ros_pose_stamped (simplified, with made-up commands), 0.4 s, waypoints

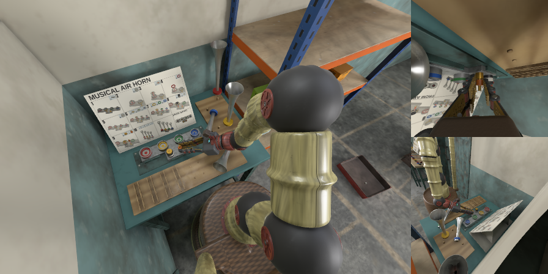R 414 118 54, 44 76 -47, -87 50 -1, 19. Camera 36 165 771, 47 -20 -86, -39 -92 0
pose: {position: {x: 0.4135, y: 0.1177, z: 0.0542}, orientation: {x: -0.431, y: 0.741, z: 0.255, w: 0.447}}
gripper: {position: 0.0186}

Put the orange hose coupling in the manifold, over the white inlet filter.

pose: {position: {x: 0.4134, y: 0.1185, z: 0.0582}, orientation: {x: -0.431, y: 0.741, z: 0.255, w: 0.448}}
gripper: {position: 0.0100}
